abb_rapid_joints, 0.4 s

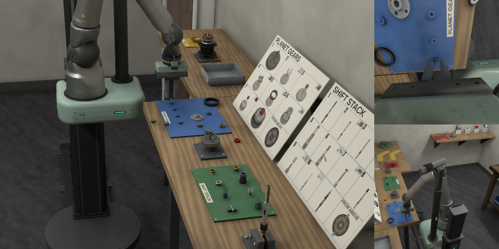R joints -40 9 24 135 -6 37 69, 193 298 39, 0 0 -100, 1 -100 0, 18. Torso joints 516. Base. Camera 2030 -78 865, -87 21 -45, 22 98 3
MoveAbsJ [-40.4,9.0,23.8,135.5,-6.2,36.5,68.6], vmax, fine, tool0;
g_MoveTo 18.5;
Set_torso [515.6];
Set_base [0.0,0.0,0.0];

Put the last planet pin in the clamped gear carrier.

MoveAbsJ [-41.0,10.9,23.3,135.9,-7.7,34.4,69.9], vmax, fine, tool0;
Set_base [0.1,-0.2,0.0];
